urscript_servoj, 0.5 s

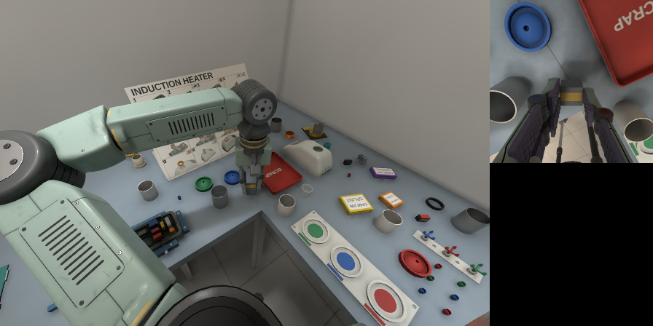R joints -42 110 73 125 64 92 110, 554 -156 62, 0 0 -100, -28 -96 0, 28. Torso joints 582. Base. Camera 235 -27 467, 69 -24 -68, -32 -95 0
servoj([-0.7341, 1.9153, 1.2775, 2.1772, 1.1225, 1.6035, 1.9233])
rq_move(197)
set_torso([0.582])
set_base([0.000, 0.000, 0.0000])

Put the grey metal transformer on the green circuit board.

servoj([-1.0833, 1.9090, 1.0423, 2.2348, 0.9715, 1.7420, 1.9177])
rq_move(203)
